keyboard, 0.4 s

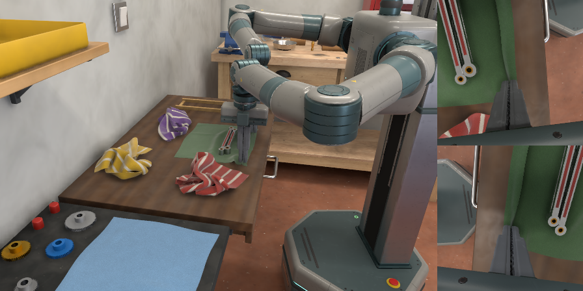R 127 509 1158, 0 100 0, -98 0 20, 2. L 77 509 942, 1 100 0, 98 -1 -21, 2. Base. Camera 1333, 0 45 89, 100 -1 0

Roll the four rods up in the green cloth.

R> a11 r20 w2 x2 L> a9 r21 w2 x2
